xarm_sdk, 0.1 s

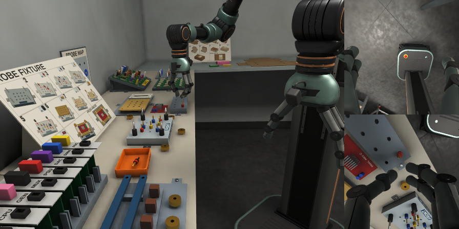R 343 -372 90, 0 0 -100, -27 96 0, 12, tips 0 -15 145, 12 14 146, -12 14 147. L 484 182 114, 0 0 -100, 0 -100 0, 126, tips 0 75 145, 12 -74 147, -12 -74 147. Base. Camera 941 364 348, -56 -75 -35, -79 61 -5
right.set_servo_cartesian([342.6, -371.7, 89.8, -179.9, 0.1, -164.3])
right.set_gripper_position(84)
right.move_thumb(0.0, -15.3, 145.4)
right.move_index(11.5, 14.5, 146.5)
right.move_middle(-11.5, 14.1, 146.7)
left.set_servo_cartesian([484.3, 182.1, 114.0, -180.0, 0.1, 0.0])
left.set_gripper_position(850)
left.move_thumb(0.0, 75.1, 145.4)
left.move_index(11.5, -74.1, 146.5)
left.move_middle(-11.5, -74.1, 146.5)
base.move(0.0, 0.0, 0.0)

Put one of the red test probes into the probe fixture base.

right.set_servo_cartesian([332.3, -381.0, 81.7, -179.9, 0.1, -141.3])
right.set_gripper_position(87)
right.move_thumb(0.0, -15.8, 144.6)
right.move_index(11.5, 14.8, 146.6)
right.move_middle(-11.5, 14.5, 146.8)
left.set_servo_cartesian([483.9, 182.2, 114.2, -180.0, 0.1, 0.0])
base.move(-0.1, 0.1, 0.0)
